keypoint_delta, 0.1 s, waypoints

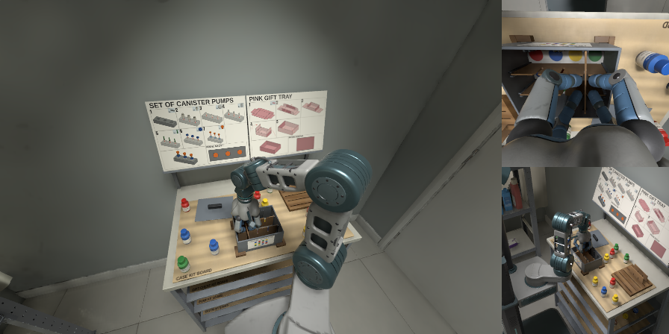R -20 610 414, 0 100 -1, -86 0 51, 23, tips 0 -21 157, 21 0 157, 0 21 157, -22 0 157. Base. Camera 704, 0 60 80, 100 0 0

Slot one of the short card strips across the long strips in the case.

R504485501486501509515501491t500504498i493500497m500492497r507500497 B500500500
